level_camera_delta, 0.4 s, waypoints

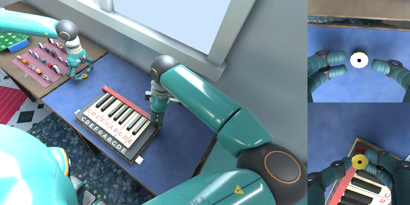R 48 533 311, 0 100 -2, -11 -2 -99, 18, tips 0 -18 145, 12 17 146, -12 17 146. L -295 604 566, -1 100 0, 59 0 81, 35, tips 0 27 129, 12 -25 131, -12 -25 131. Base. Camera 619, 5 82 57, 100 -7 0

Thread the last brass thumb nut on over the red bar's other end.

R500509499500500500485t500513495i500487495m500492497 L500513500500500500489t500493500i500505500m500505500
